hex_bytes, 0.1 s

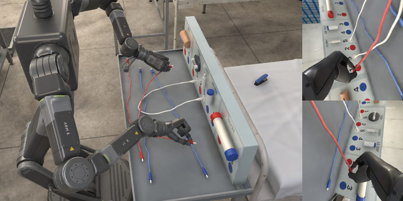R 132 959 778, 74 60 -30, 39 -1 92, 0, tips 14 36 124, 16 58 125, 7 45 63, -10 43 57, -22 42 51. L 65 958 1244, 62 60 50, -63 0 78, 1, tips 14 -36 124, 16 -58 126, 7 -45 63, -10 -42 56, -22 -42 51. Base. Camera 1064, -1 69 72, 100 1 0

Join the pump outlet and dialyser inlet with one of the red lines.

7FE859848742811774FFF80080080080080080080080080080080080080080080082670480C8B380789CFFF800800800800800800800800800800800800800800800800800800
